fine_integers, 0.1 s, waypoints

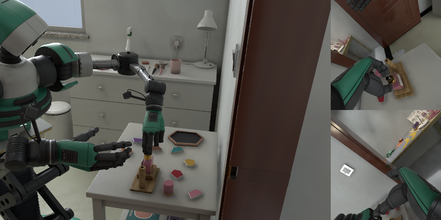R 583 -93 301, 10 99 -8, 99 -10 -5, 96, tips 15 -12 123, 21 106 124, 4 106 125, -13 107 122, -28 104 102. L 526 177 117, 0 0 -100, -50 87 0, 26, tips 15 -26 124, 23 -67 125, 6 -68 125, -10 -40 66, -22 -39 59. Camera 1058 -648 708, -45 79 -41, 86 51 4
58312,-9288,30083,-13644,-11703,-12035,9600,1495,-1202,12307,2111,10563,12425,395,10632,12533,-1254,10667,12163,-2810,10437,10222,52603,17699,11697,8051,-30307,41,2603,1485,-2638,12441,2330,-6722,12496,639,-6760,12536,-1009,-4033,6591,-2169,-3883,5933

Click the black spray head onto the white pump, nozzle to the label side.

58335,-9334,30080,-13649,-11700,-12042,9600,1492,-1200,12307,2112,10562,12425,393,10631,12533,-1256,10666,12164,-2811,10436,10223,52600,17704,11678,8882,-30078,-3,2677,1491,-2595,12473,2362,-6775,12498,586,-6800,12526,-1015,-4036,6589,-2145,-3876,5935
